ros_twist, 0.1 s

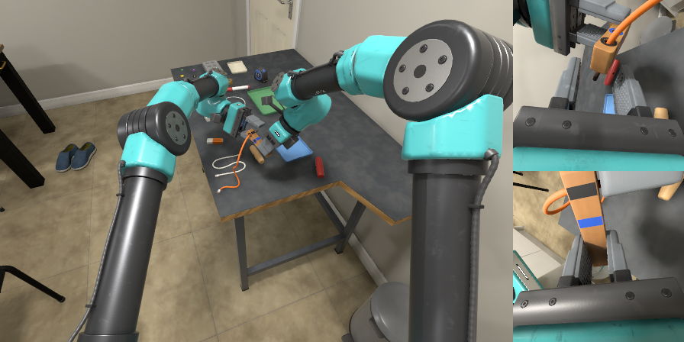R 640 -10 959, 0 58 -82, 81 -47 -34, 21. L 703 22 970, -54 -83 -16, -21 31 -93, 41. Camera 49 2 1500, 67 2 -74, 3 -100 0

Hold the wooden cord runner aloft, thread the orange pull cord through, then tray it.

right_twist: {linear: {x: 0.000, y: -0.001, z: 0.000}, angular: {x: 0.00, y: 0.00, z: 0.00}}
right_gripper: {position: 0.001}
left_twist: {linear: {x: 0.001, y: -0.011, z: 0.000}, angular: {x: 0.00, y: 0.00, z: 0.00}}
left_gripper: {position: 0.001}
